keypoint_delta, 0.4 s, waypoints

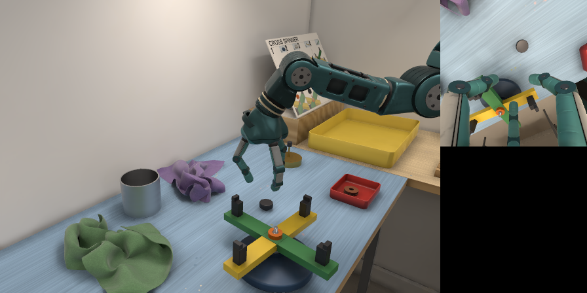R 104 359 670, 9 100 -3, 97 -10 -21, 62, tips 0 -39 152, 34 20 152, -34 20 152. Camera 487, 0 39 92, 100 0 0

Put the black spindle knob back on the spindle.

R505576572521502505502494480t500500500i499500500m500500500
